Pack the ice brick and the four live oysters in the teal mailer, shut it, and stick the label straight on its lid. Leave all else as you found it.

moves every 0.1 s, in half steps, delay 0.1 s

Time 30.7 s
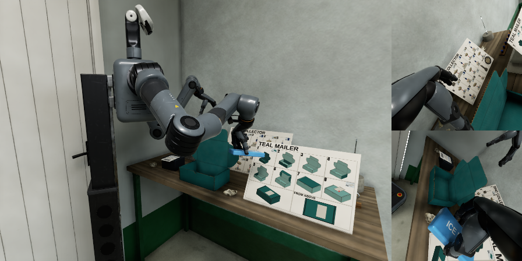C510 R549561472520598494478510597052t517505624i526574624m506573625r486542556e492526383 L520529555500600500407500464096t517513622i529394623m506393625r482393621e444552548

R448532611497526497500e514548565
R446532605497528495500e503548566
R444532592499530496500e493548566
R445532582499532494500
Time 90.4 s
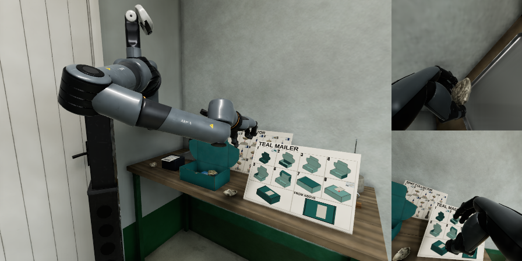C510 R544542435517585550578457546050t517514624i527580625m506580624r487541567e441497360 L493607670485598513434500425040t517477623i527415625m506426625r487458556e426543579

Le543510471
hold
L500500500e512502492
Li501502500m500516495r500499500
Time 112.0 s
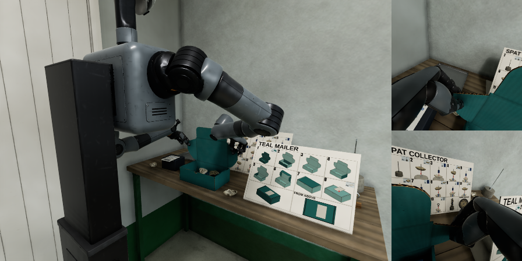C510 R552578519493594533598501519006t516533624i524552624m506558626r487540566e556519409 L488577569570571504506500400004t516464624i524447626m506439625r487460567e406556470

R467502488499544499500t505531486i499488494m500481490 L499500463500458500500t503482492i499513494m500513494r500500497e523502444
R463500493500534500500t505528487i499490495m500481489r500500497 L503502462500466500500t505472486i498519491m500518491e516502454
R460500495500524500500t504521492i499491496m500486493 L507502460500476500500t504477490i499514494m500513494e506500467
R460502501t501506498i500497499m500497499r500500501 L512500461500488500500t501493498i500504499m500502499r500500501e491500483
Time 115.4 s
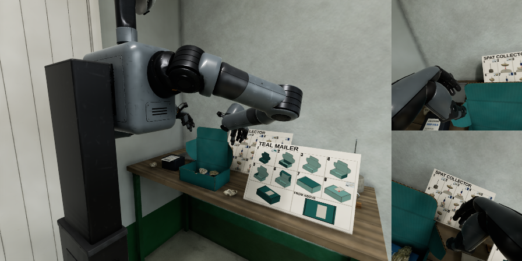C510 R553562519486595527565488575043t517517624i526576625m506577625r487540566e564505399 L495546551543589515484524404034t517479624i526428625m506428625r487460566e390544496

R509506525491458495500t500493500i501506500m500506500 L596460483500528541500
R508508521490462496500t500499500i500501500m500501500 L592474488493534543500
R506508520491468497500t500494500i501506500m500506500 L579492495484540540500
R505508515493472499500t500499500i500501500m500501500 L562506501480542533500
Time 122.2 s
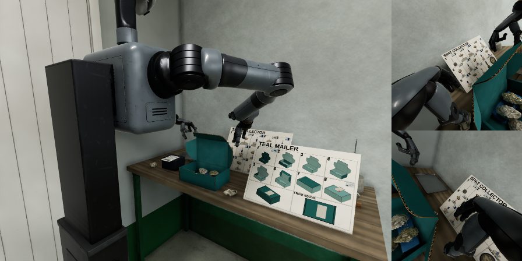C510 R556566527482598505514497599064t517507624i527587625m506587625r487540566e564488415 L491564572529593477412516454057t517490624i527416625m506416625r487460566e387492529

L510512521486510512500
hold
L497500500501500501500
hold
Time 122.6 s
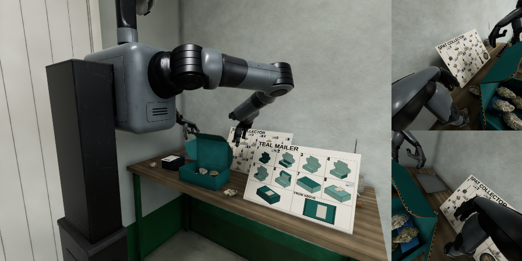C510 R556567527481598505514497599064t517507624i527587625m506587625r487540566e564488415 L494567576519591464408504460063t517493624i527413625m506413624r487460566e400494531

hold
Re499480507
Re498466514
Re496464516
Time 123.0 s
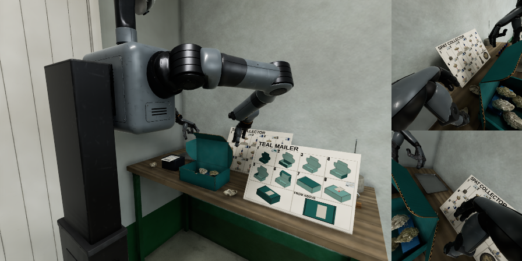C510 R556566527481598505514497599064t517507624i527587625m506587625r487540566e564486416 L493567576519592465408504460063t517493624i527413625m506413624r487460566e400494531

R497500500e495466517
R497504500e493474516 L500502497e499508499
R493520499500498500500e495498514 L506512494499500501500
R490532499500496500500e497516511 L510522493
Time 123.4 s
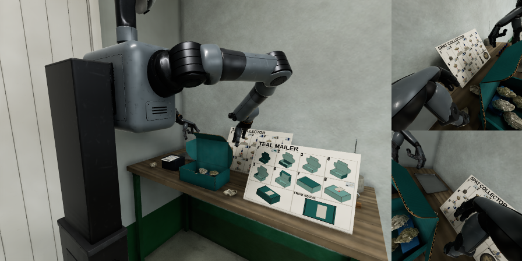C510 R556567527482598505514497599064t517507624i527587625m506587625r487540566e563479419 L493567576520592465408504460063t517493624i527413625m506413624r487460566e400495531

R492536500e497522506 L511526488499500501500e507508498
R493538499e499528504 L507532484e506516497
R489534497e497526503 L507530481
R484530496 L504528476
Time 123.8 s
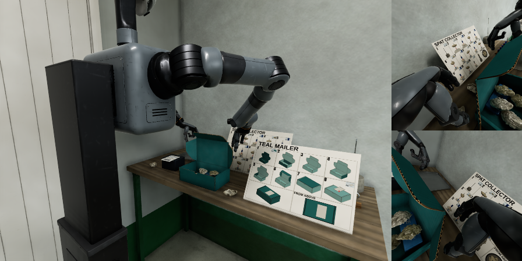C510 R553575527481598505512498599064t517507624i527587625m506587625r487540566e562484421 L495573574518591464408503460063t517493624i527413625m506413624r487460566e402498531

R474522495501500499500 L503518467501500499500
R466512495 L503510462
R460504493501500499500 L503506456501500499500
R457502493504500498500 L504502452503500497500
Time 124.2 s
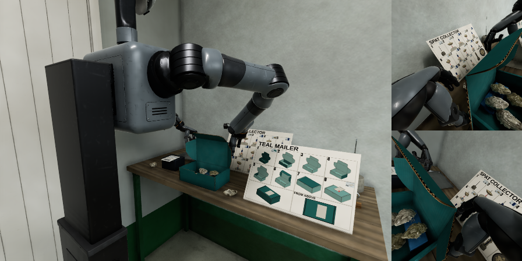C510 R548579526482598505512497599064t516507624i527587625m506587625r487540566e562490420 L496577567519592465408503460063t516493624i527413625m506413624r487460566e399499530

R459502497507500496500 L509500456506500494500t501500499
R462504497510500493500t502500499 L510502460508500494500
R463508495512500490500 L506506462512500490500
R467512488518500487500 L499508463519500485500t502499500
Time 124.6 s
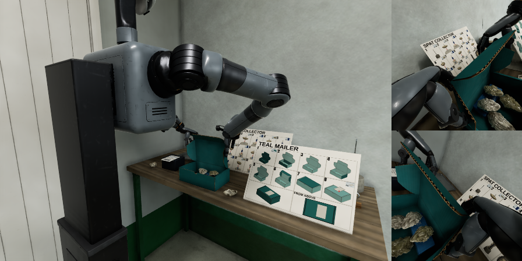C510 R539580525485598510511492599064t515507624i527587625m506587625r487540566e562498415 L498578558522593469408508461064t516494623i527413625m506413624r487460566e394499529

R467516477526500481500 L488514464526500481500
R469522468535500475500 L481518462532500475500
R471526467537500472500t503501501 L476522464535500472500t503498501
R474528470535500472500e441602428 L477524470535500472500
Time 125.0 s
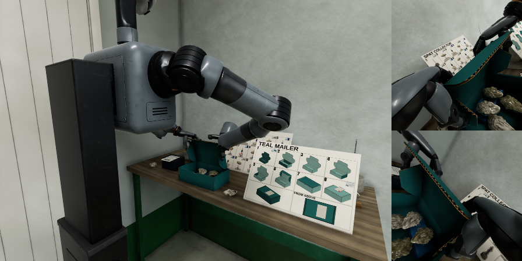C510 R534583522499596529509471595065t516506623i527587625m506587625r487540566e558517402 L497581550535593486411528465064t516494623i527413625m506413624r487460566e382509522

R477530472532500475500e432590435 L477528478532500475500
R481530474532500478500i500500499e412592436 L480530481530498477500
R487530476526500481500t502502500 L481528485528498479500
R491530478522500482500e427556461 L481526488524498484500
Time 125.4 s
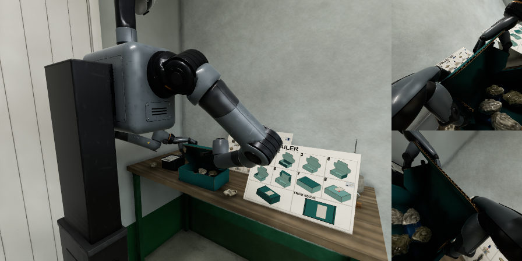C510 R529587517516584552501447585065t517506624i527587625m506587625r487540566e544538387 L493586545552585508419553475064t518494624i527413625m506413624r487460566e373535498

R494530483519500483500e468522481 L486524489519498485500t500498500
R494534483521500484500 L487526490521500484500
R494532483524498484500t501500501 L486526489524500481500
R497524489515498490500t501497501i500502501m500503500 L473492485518498487500t500498500
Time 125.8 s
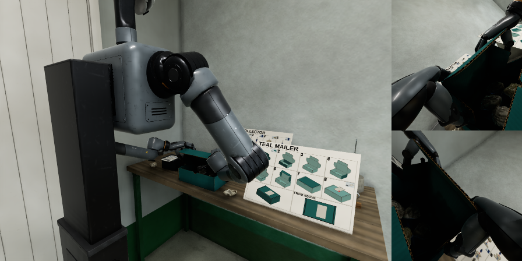C510 R528592513527571565494434575064t518507623i527588624m506587625r487540566e535544382 L489590543562575522426566485064t518494624i527413625m506413624r487460566e377548477

R501514499503498497500t501498501i500501501m500501500 L457446484
R502512504t501491500i500505501m500505500 L457430481496494507500t499500500
R504514507496500502500t500489499i500504500 L471440481491490516500t499499500i500502500m500502500
R504514507t501488499i500504500 L491454483489486520500t500497500
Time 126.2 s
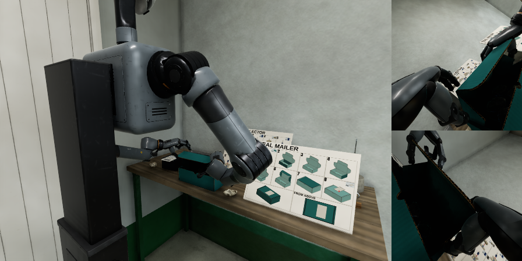C510 R527594512530565570490430570065t517509625i528591625m506589625r487540566e537543384 L481582540564571529429569488062t517492624i527413625m506413624r487460566e369546469

Rt501487498 L505466486486484520500t500499500m500501500
Rt502486498 L514472485485484522500t500497500i500502500m500502500
Rt501485498 L517478485485486522500t500490499i500506500m500505499r500500498
Rt501484498 L519484488486484520500t500497500i500504500m500504500r500500501
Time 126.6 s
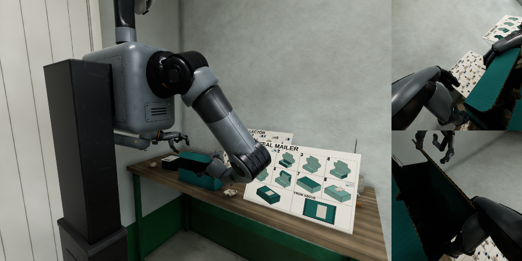C510 R528594513529567569491430571070t517507624i528595625m506593625r487540566e537543384 L480573535548583528421555473059t517490624i527415625m506415625r487460566e357530486

Rt501484498i500499500 L527488487485484522500t500492500i500505500m500504500r500500499e531430595
Rt502483498 L536490482484484523500t500501500i500501500m500500501r500500501e548450584
Rt502483497i500499499 L545494479484484523500t500498500i500501500m500501500e558478566
Rt502482497i500499499 L556496470481484523500t500502500i500501500m500502500
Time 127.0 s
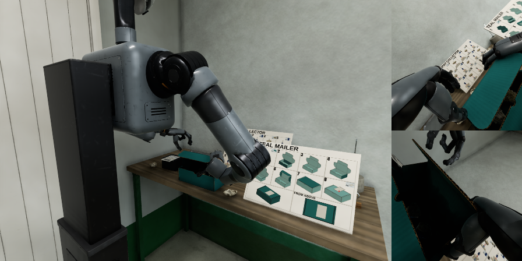C510 R527593513529566569491430571072t517505624i528594625m506593625r487540566e537543384 L485571532531592523418539458046t517483624i527421625m506420624r487460566e363515507

Rt502482497 L568496463477484525500
Rt502482497 L578496455475484529500
Rt502481497 L582496451474484530500
L558498465481488520500
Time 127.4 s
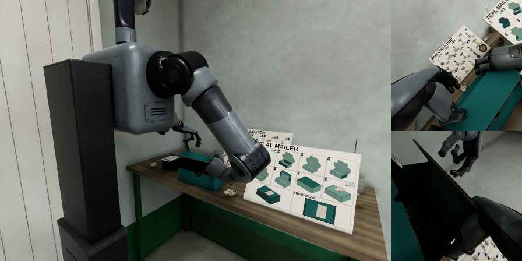C510 R527593513529566569491430571073t517503624i528593624m506593625r487540566e537543384 L498570523511599510419515443047t517485624i526421625m506421624r487460566e383520517

Rt502482496i500499501 L524498487
L503500500499500501500
Rt501481495
L502502504500500500500
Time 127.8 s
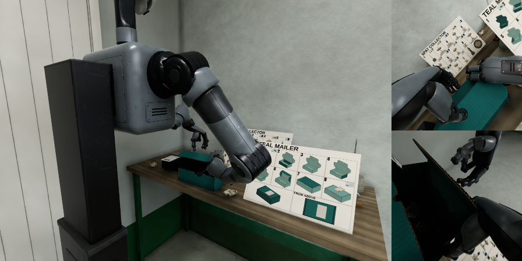C510 R528593513529566569491430571073t517503624i528593625m506593625r487540566e537543384 L505570517502600502422502438047t517485624i526421625m506421624r487460566e395522519

Rt502484496 L503524503499500501500
Rt502485496 L503550503497500503500e503508494
Rt502487496 L499552501504500496500
L494538500514500483500
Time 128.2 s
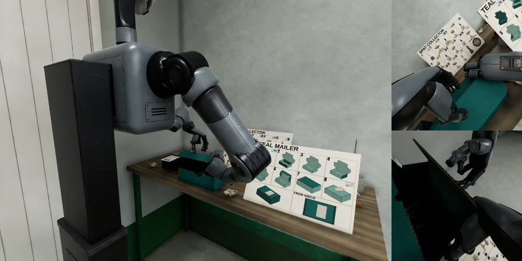C510 R528593513529566569491430571073t517503622i528592625m506593625r487540566e537543384 L505575518500600501421501438047t517485624i526421625m506421624r487460566e395524519

L493526496521500475500
Rt502486498 L493520496523500472500
Ri500501500 L494518497522500471500
L496518499522500471500
